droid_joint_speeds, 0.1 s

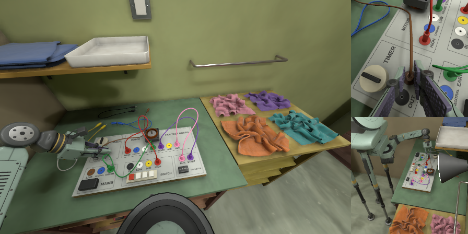R joints -105 79 73 110 64 93 61, 562 243 53, 22 -53 -82, -94 -35 -2, 16. Torso joints 558. Base. Camera 237 -15 512, 72 -13 -69, -18 -98 0

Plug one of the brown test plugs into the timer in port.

[0.00, 0.02, -0.02, -0.01, -0.02, 0.02, 0.00, 0.78, 0.000, 0.000, 0.000, 0.00]
